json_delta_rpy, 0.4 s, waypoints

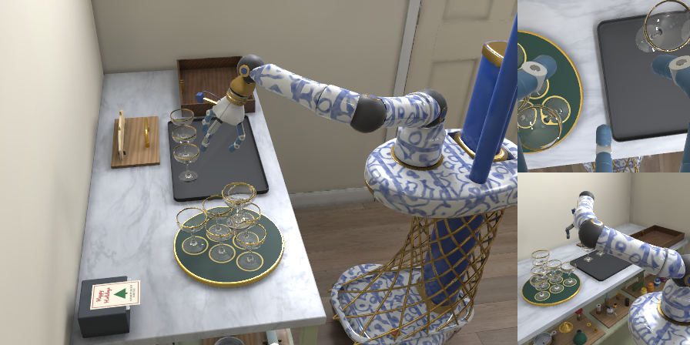R 679 -84 219, 41 -10 -91, -65 -73 -21, 97, tips 0 -56 147, 49 28 147, -49 28 147. Camera 923 1262 1135, -22 -77 -60, -96 26 1

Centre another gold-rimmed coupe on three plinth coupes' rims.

{"arm": {"position": {"x": 23.3, "y": -141.7, "z": -35.7}, "rotation": {"roll": -1.1, "pitch": -3.8, "yaw": -21.9}, "thumb": {"thumb_x": 0.0, "thumb_y": -0.3, "thumb_z": 0.0}, "index": {"index_x": -0.2, "index_y": -0.2, "index_z": 0.0}, "middle": {"middle_x": -0.3, "middle_y": -0.2, "middle_z": -0.3}}}
